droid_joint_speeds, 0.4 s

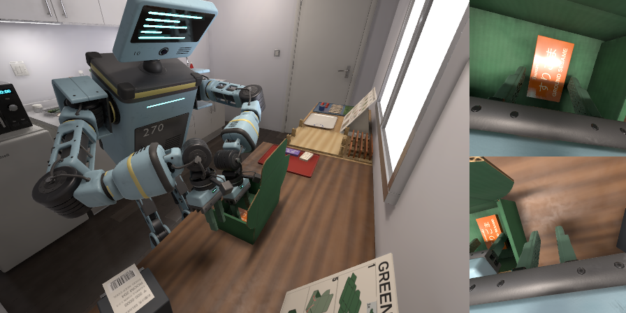R joints 92 33 -65 97 62 -94 46, 575 -170 137, 26 4 -96, 15 -99 0, 26. L joints 116 4 -117 83 76 -65 94, 545 -4 35, 30 6 -95, 15 -99 -1, 68. Torso joints 431. Base. Camera 879 -470 586, -55 68 -49, 78 63 0

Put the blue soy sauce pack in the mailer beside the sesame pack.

[-0.01, -0.01, -0.01, -0.02, -0.01, 0.01, 0.00, 0.77, 0.32, 0.47, 0.21, 0.39, 0.42, -0.21, -0.42, 0.42, 0.005, 0.000, 0.000, 0.000]
